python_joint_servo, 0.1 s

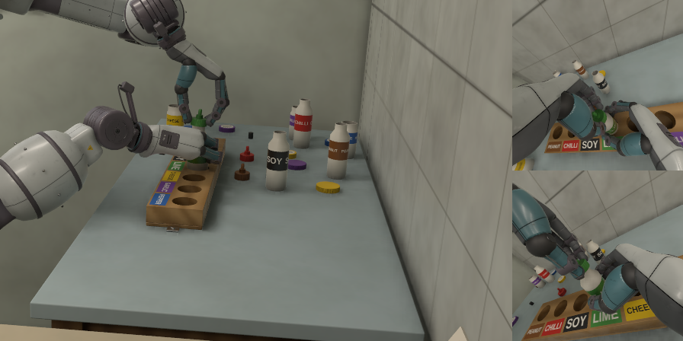R joints 38 12 -39 119 15 -51 77, 613 191 81, 9 88 -47, 99 -10 0, 41, tips 22 26 153, 34 87 155, 9 89 155. L joints 87 56 -64 132 45 -100 94, 611 195 162, -3 -11 -99, -89 -44 7, 28, tips 22 -34 153, 34 -82 155, 9 -82 154. Torso joints 453. Base. Camera 1040 -1432 554, -17 94 -29, 98 20 7
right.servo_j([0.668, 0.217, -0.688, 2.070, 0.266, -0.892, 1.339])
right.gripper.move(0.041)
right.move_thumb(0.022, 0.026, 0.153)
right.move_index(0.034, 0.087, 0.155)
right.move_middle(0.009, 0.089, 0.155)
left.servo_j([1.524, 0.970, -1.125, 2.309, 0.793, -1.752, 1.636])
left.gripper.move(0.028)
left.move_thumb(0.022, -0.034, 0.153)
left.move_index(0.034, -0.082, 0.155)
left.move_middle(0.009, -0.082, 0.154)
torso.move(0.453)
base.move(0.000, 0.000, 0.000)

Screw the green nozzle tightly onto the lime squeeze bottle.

right.gripper.move(0.027)
right.move_thumb(0.023, 0.038, 0.151)
right.move_index(0.033, 0.081, 0.154)
right.move_middle(0.009, 0.081, 0.153)
left.servo_j([1.532, 0.945, -1.166, 2.326, 0.709, -1.806, 1.634])
left.gripper.move(0.013)
left.move_thumb(0.022, -0.044, 0.151)
left.move_index(0.033, -0.077, 0.154)
left.move_middle(0.009, -0.077, 0.152)
